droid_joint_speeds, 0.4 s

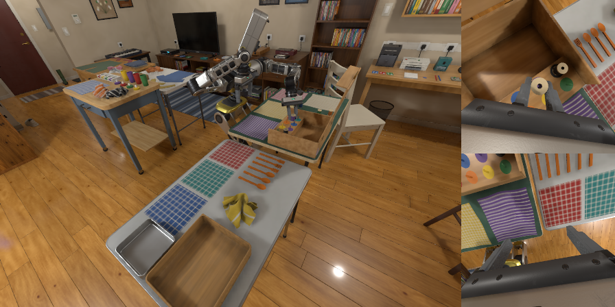R joints 159 77 -121 119 -58 115 -138, 282 -336 282, 0 0 -100, 5 -100 0, 110. L joints 91 -6 -84 69 73 -70 32, 516 -168 137, 36 -34 -87, -69 -72 0, 27. Torso joints 291. Base. Camera 899 -1179 728, -52 57 -63, 78 63 -7

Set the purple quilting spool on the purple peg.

[0.00, 0.00, 0.00, 0.00, 0.00, 0.00, 0.00, 0.00, -0.08, -0.05, -0.05, -0.01, -0.09, 0.07, 0.06, 1.00, 0.000, 0.000, 0.000, 0.000]
